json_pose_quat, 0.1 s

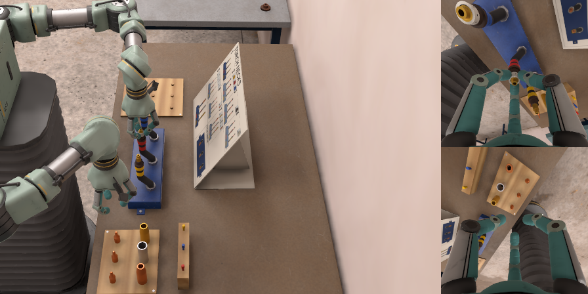R 423 -338 259, 0 0 -100, -100 0 0, 34, tips 0 -26 147, 22 13 146, -22 13 146. L 466 -3 175, 0 -2 -100, 100 0 0, 14, tips 0 15 146, 13 -7 145, -13 -7 146. Base. Camera 627 -1221 1375, 5 69 -72, 100 -3 3
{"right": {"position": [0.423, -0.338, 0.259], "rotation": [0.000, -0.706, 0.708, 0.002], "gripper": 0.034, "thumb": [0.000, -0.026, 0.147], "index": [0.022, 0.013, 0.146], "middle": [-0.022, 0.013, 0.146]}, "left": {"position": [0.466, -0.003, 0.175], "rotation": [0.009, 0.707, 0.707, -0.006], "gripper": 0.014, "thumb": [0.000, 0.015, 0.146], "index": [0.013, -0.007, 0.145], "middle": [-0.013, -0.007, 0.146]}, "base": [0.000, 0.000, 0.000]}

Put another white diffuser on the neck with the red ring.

{"right": {"thumb": [0.000, -0.025, 0.146], "index": [0.022, 0.012, 0.146]}, "left": {"position": [0.466, -0.003, 0.176], "rotation": [0.008, 0.707, 0.707, -0.007], "gripper": 0.015, "thumb": [0.000, 0.017, 0.146], "index": [0.014, -0.008, 0.146], "middle": [-0.014, -0.008, 0.146]}}
